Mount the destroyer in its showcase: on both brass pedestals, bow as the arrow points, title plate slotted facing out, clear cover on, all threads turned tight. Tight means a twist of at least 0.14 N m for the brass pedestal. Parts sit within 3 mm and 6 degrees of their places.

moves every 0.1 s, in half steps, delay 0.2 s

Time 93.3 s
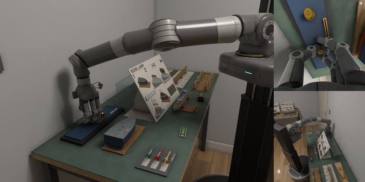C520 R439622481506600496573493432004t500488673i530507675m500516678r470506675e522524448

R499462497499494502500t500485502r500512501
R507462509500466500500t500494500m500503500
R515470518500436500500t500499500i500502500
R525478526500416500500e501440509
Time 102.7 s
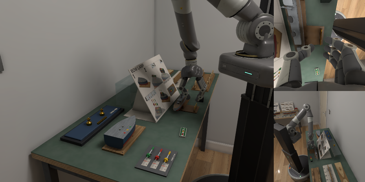C520 R575616524512599494590487458031t500472676i530525678m500526678r470526678e541463484

Re497506508
hold
hold
R499516502t500503500i500496500m500497500r500497500
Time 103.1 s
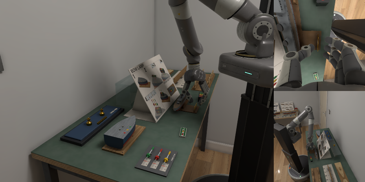C520 R578619525512599495590487458031t500472676i530525678m500526678r470526678e539466488

R501530504t500504500i500495500m500495500r500496500
R499536504501500503500t500504500i500495500r500495500
R499532502t500504500m500496500r500496500
R500518500m500499500r500499500
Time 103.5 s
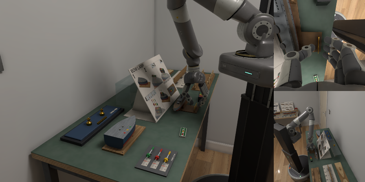C520 R577625525511599495590488458024t500475676i530521678m500522678r470522678e536471491

Rt500508498i500495499m500496499r500497499
Rt500501500i500498500m500499500r500499500
Rt500505498i500496499m500497499r500496499
Rt500501501i500497500m500497500r500497500
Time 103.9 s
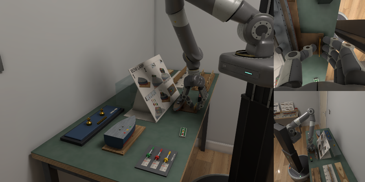C520 R577627525511599495590488458016t500480675i530518678m500519678r470519678e535473493

Rt500502501i500496500m500496500r500496500
Rt500502502i500496501m500497501r500497501
Rt500503501i500496501m500496501r500497501
Rt500504500i500495500m500496500r500496500
Rt500505500i500494500m500495500r500495500
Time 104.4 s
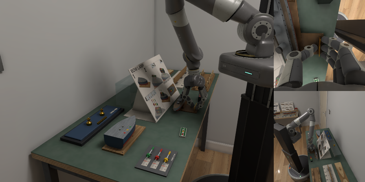C520 R577627525511599495590488458011t500482676i530514678m500516678r470515678e535473492

Rt500505500m500495500r500495500
Rt500505500i500496500m500495500r500495500
Rt500501500i500498499m500499500r500499500
Rt500504498i500496498m500499499r500499499
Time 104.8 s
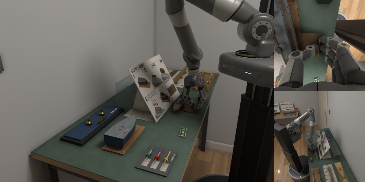C520 R577627525511599495590488457001t500486676i530509679m500510678r470510678e535473492

Rt500507496i500495497m500498498r500497498
Rt500509495i500494497m500496498r500496498
R500496500
R499476497t500509497i500493498r500496499
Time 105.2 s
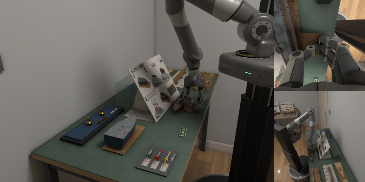C520 R577627525511599495590488457000t500488676i530508678m500509678r470510678e535473493

R493452495
R475434481r500495498
R453428465
R436436452e540442397
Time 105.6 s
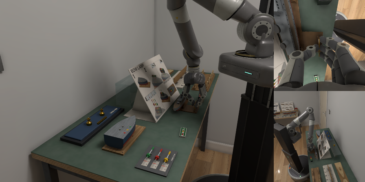C520 R576620524510599495590489457000t500488676i530507678m500509678r470510678e541463486

R428446445e541454402
R419456442e538468403
R412462437e532482403
R409468434e525494409
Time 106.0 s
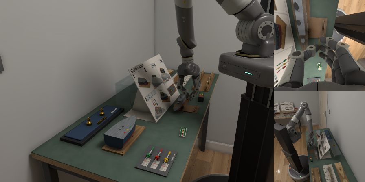C520 R562606514510599496590489457000t500488676i530507679m500509678r470510678e550452464

R407472434e522502419
R407478434e516510429
R404482435e513514439
R404486437e505522443
